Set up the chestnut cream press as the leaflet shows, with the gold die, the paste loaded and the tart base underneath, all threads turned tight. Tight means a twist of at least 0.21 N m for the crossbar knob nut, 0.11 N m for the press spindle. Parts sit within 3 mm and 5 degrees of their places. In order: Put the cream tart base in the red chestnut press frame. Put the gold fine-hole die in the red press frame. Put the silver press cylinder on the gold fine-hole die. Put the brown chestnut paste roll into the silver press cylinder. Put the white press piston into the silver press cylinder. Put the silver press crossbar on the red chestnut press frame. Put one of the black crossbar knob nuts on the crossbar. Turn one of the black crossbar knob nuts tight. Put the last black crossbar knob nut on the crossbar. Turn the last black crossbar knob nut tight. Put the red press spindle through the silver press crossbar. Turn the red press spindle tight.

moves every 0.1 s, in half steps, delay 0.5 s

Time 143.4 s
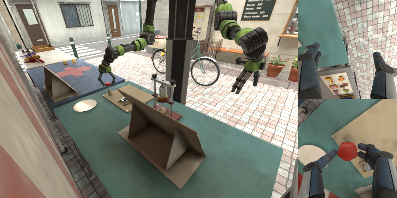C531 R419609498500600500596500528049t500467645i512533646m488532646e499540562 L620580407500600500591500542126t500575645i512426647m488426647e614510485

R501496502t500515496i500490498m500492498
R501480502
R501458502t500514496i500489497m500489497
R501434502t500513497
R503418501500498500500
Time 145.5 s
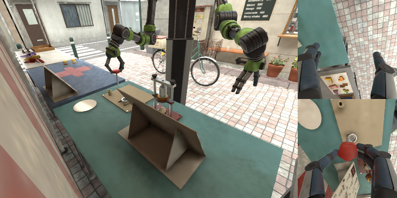C531 R448573469499600500580501560041t500471645i512529646m488529646e502539555 L620580407500600500591500542126t500575645i512426647m488426647e614510485

R626444427496476501500
R629444431496476499500
R633444438496474499500
R635446443497472499500
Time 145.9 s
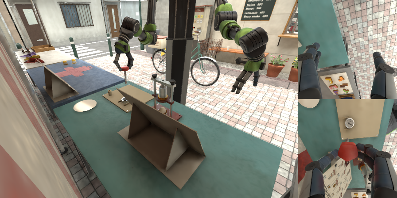C531 R465564455498600498572503570041t500471645i512529646m488529646e504537547 L620580407500600500591500542126t500575645i512426647m488426647e614510485

R637450449500468500500
R635456456502466499500
R624466468506464498500
R606478478507462496500
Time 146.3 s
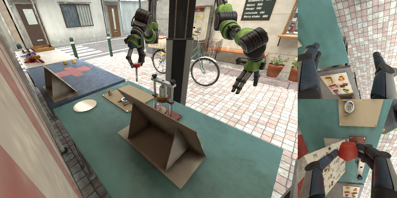C531 R485556442497600496562505578041t500471645i512529646m488529646e508534538 L620580407500600500591500542126t500575645i512426647m488426647e614510485

R576492488510466497500
R544502494510474497500
R521506499508484498500
R507504502
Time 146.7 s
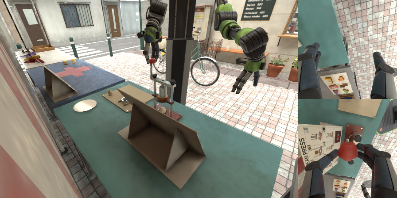C531 R506548433497600495548506587041t500471645i512529646m488529646e514530530 L620580407500600500591500542126t500575645i512426647m488426647e614510485

hold
hold
hold
hold
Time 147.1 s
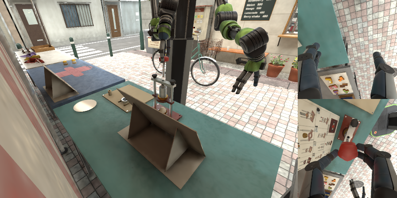C531 R520546430499600499532501595041t500471645i512529646m488529646e518527525 L621580407500600500591500542126t500575645i512426647m488426647e614510485

hold
hold
R497498505
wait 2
R499498503
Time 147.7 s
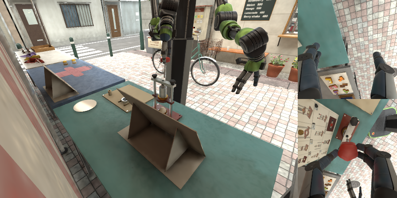C531 R521547430500600501528499596041t500471645i512529646m488529646e518527525 L621580407500600500591500542126t500575645i512426647m488426647e614510485

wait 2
R492504502
R485510505501500497500
R485518505
R489520506
R495520504
R497516503
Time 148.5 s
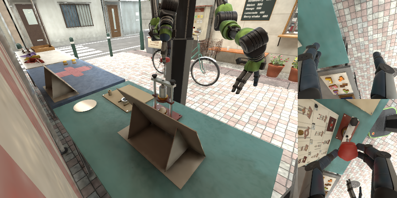C531 R521547430500600501528499596041t500471645i512529646m488529646e518527525 L621580407500600500591500542126t500575645i512426647m488426647e614510485

R499512503
hold
R499504504
hold
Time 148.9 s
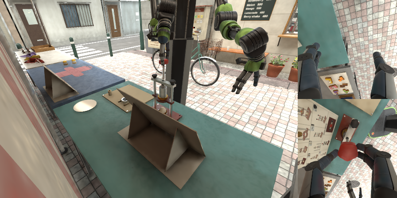C531 R519550430501600502528498596041t500471645i512529646m488529646e517528526 L620580407500600500591500542126t500575645i512426647m488426647e614510485

hold
R501502502500534500500
R499502503500568500500
R499502503500598500500
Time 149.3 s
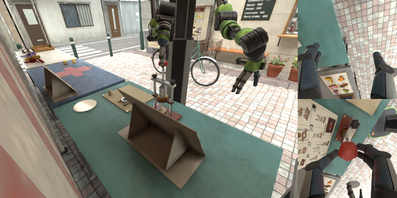C531 R519552430501600502528498596041t500471645i512530646m488529646e516528526 L620580407500600500591500542126t500575645i512426647m488426647e614510485

R499502503500610500500
R499502504501616502500
R499500504501612502500
R499496504501582502500
R499490504501548502500
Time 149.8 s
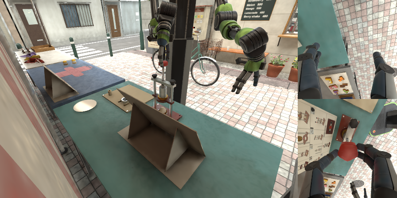C531 R519552430502600502541498591041t500471645i512530646m488529646e517528526 L620580407500600500591500542126t500575645i512426647m488426647e614510485

hold
R501490502500508500500
hold
hold
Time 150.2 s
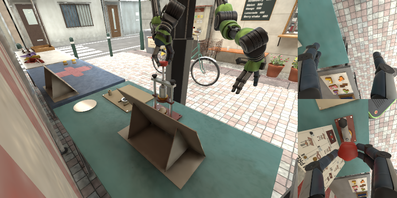C531 R519552430502600501585498553041t500471645i512529646m488529646e520524521 L620580407500600500591500542126t500575645i512426647m488426647e614510485

hold
Rt500510498i500492499m500492498
Rt500503500i500497500m500497500
Rt500499500i500501500m500501500
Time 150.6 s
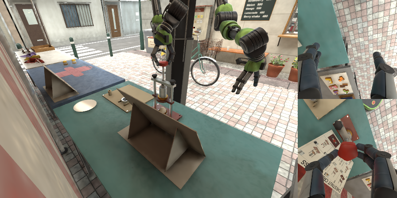C531 R519552431502600501594498534041t500471645i512529646m488529646e521522518 L621580407500600500591500542126t500575645i512426647m488426647e614511485

Rt500498500i500502500m500502500
R499498504t500497500i500503500m500504500
Rt500496500i500504500m500505500
Rt500493500i500506500m500507500
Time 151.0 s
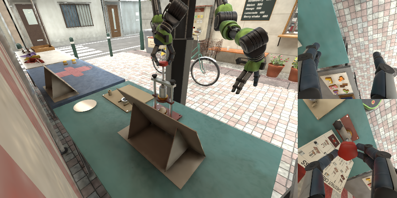C531 R519552430502600500594498534041t500470645i512530647m488529646e521522518 L620580407500600500591500542126t500575645i512426647m488426647e614511486

Rm500506500
Ri500504500
hold
R501500508
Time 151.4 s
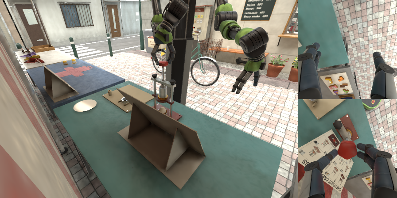C531 R519551430502600500594498534047t500467646i512532647m488531646e521522518 L621580407500600500591500542126t500575645i512426647m488426647e614510485

R511500539499498503500
R525502570499494504500
R549502579499492504500
R570502566501490502500
R587502528500490500500
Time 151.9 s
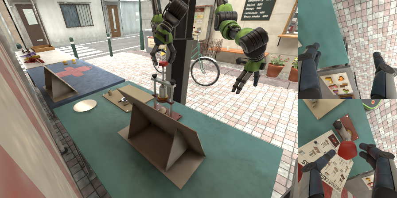C531 R519551430502600500594498534059t500461646i512537647m488537646e521522518 L621580407500600500591500542126t500575645i512426647m488426647e614510485

R592502487500490500500t500506500
R567502440500488500500t500506500
R528502413500488500500
R477502417502488499500
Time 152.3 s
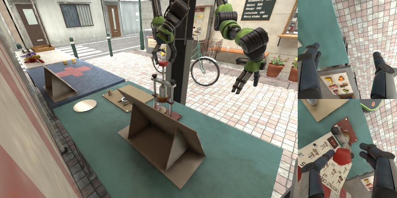C531 R522551438500600500593500536063t500458646i512538647m488538646e522526524 L620580407500600500591500542126t500575645i512426647m488426647e614510485

R435502437499490498500t500498500
R412500480499490498500t500497500
R407500524497490499500t500497500
R431500565498490501500t500496500
